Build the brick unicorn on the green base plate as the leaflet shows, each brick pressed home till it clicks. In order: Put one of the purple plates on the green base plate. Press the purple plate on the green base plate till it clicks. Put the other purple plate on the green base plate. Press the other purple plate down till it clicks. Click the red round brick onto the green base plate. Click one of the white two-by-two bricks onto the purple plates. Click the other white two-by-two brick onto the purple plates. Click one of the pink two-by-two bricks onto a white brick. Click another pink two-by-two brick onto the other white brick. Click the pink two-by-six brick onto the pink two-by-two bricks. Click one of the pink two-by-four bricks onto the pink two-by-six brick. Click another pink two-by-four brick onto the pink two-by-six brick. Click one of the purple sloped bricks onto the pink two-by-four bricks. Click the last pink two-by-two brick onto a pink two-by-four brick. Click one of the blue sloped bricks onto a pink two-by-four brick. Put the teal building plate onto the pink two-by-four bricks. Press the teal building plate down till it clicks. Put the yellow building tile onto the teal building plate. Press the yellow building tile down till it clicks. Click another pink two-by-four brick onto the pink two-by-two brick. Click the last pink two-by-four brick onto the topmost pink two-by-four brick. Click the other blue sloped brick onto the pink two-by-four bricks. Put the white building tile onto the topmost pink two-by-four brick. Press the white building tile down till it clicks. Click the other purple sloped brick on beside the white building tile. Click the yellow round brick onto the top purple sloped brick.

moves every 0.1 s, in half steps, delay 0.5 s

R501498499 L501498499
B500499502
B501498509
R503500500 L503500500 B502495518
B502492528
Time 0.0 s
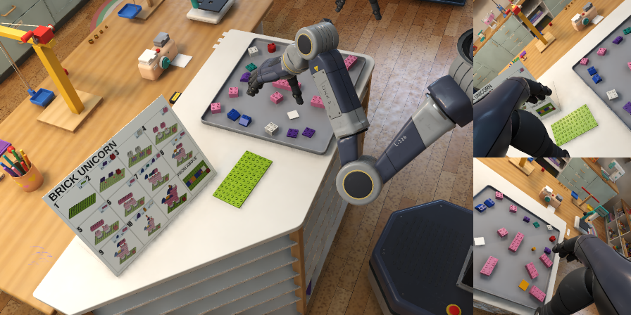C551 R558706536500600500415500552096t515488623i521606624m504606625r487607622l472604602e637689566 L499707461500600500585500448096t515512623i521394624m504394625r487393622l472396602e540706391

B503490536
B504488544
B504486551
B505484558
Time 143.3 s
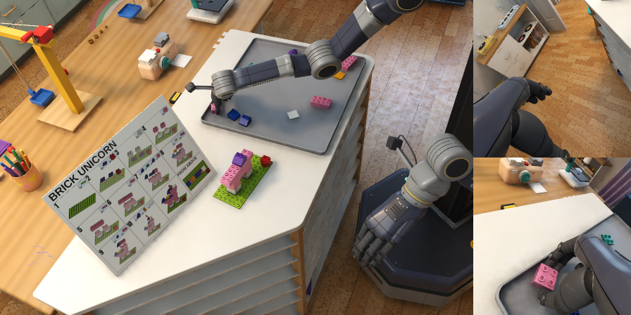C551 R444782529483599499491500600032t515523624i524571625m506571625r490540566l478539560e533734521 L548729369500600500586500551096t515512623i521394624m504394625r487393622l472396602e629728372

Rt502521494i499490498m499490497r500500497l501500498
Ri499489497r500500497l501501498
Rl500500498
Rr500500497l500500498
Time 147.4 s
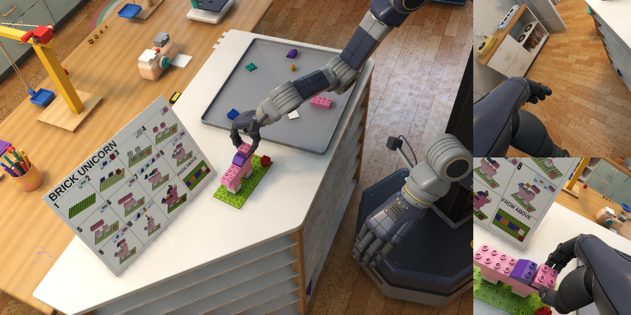C551 R472759463490598486417499555026t515527624i524568625m506569625r490542556l478542551e544743512 L548729368500600500586500551096t515512623i521394624m504394625r487393622l472396602e629728372

R501502499
R503502497
hold
hold
R503504500t502524492i498488497m500489496r500501499
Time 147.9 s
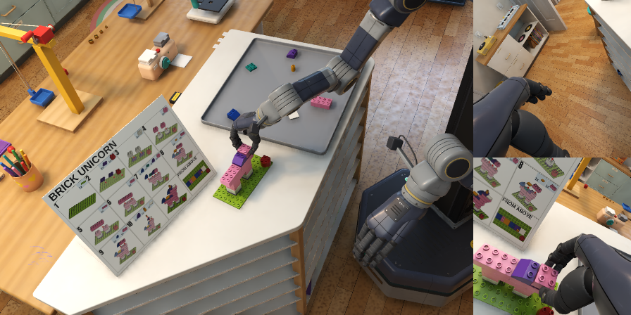C551 R472760463489598486417499555026t515527624i524568625m506568625r490542556l478542551e544743512 L548729369500600500586500551096t515512623i521394624m504394625r487393622l472396602e629728372

R503508500t503529490i498485496m500486495
R501512501t503529489
R501516501t503529489i498484495
R500518500
R500518500
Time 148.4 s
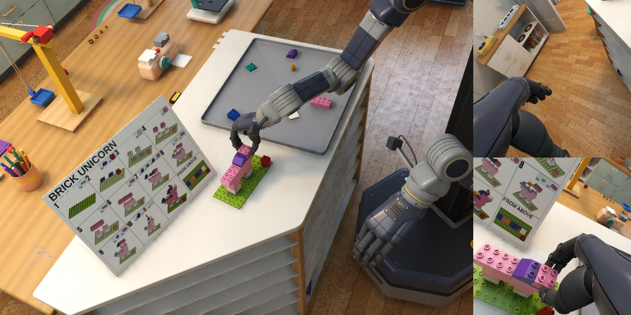C551 R472760462489598486417499555026t515527624i524568625m506569625r490542556l478542551e544743512 L548729369500600500586500551096t515512623i521394624m504394625r487393622l472396602e629728372

R501522501
R501526501
Ri499485496
hold
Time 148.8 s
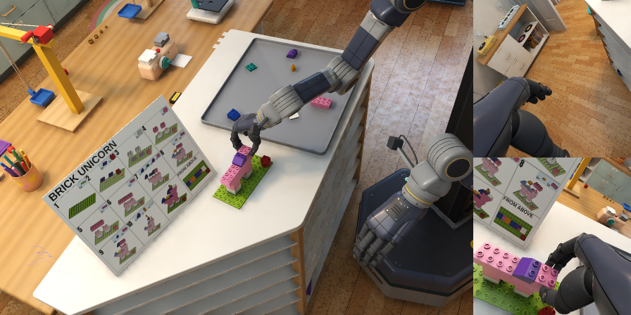C551 R472761462489598486417499555025t515528624i523568625m506568625r490543556l478542551e545743512 L548729369500600500586500552096t515512623i521394624m504394625r487393622l472396602e629728372

hold
R503512500t502515496i499493498m500493498
R503500500t500501500i499500500m500499500
R500498500t500498500i499501500m500501500
